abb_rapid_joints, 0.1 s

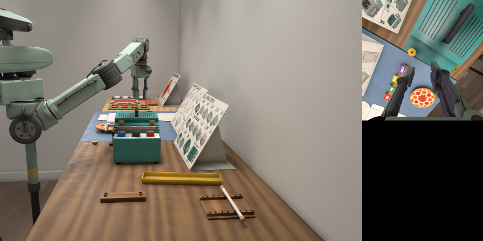R joints -38 122 -89 57 -62 108 130, 421 553 246, -1 0 -100, -51 -86 1, 38. Torso joints 617. Base. Camera 1209 -1003 473, -34 92 -20, 94 35 2
MoveAbsJ [-37.9,122.1,-89.2,56.5,-62.1,107.7,130.1], vmax, fine, tool0;
g_MoveTo 37.6;
Set_torso [617.3];
Set_base [0.0,0.0,0.0];

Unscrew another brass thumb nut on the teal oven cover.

MoveAbsJ [-39.8,121.3,-93.1,48.4,-63.7,108.1,137.1], vmax, fine, tool0;
Set_base [0.1,0.0,0.0];
